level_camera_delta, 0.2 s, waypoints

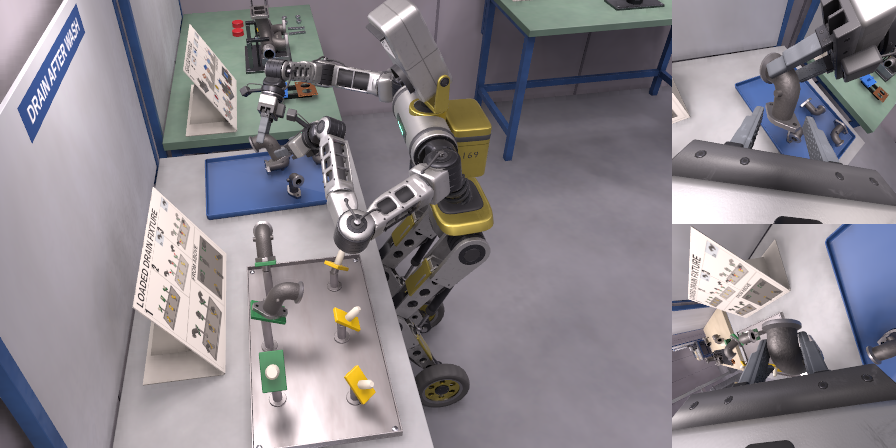R -238 910 1455, -24 72 -65, -1 67 74, 41. L -165 909 1417, -63 57 54, 58 -12 80, 56. Base. Camera 1176, -2 64 76, 100 3 0

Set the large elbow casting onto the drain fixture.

R500499500500500500460 L483516516501500500500 B500500500
